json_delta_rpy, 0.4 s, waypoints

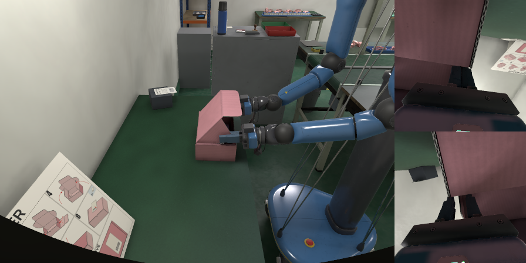R 541 -104 109, 99 2 -12, -3 100 -2, 28. L 547 129 108, 99 -3 -13, 3 100 2, 6. Base. Camera 592 887 648, 5 -83 -56, -100 -6 -1

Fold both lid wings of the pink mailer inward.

{"right": {"position": {"x": -43.6, "y": -15.4, "z": 5.3}, "rotation": {"roll": 0.0, "pitch": 0.5, "yaw": -3.9}}, "left": {"position": {"x": -0.8, "y": -0.2, "z": 0.6}, "rotation": {"roll": 0.0, "pitch": -0.3, "yaw": 0.0}, "grip": 0.00}, "base": {"forward": 0.2, "left": 0.0, "turn_left": 0.0}}
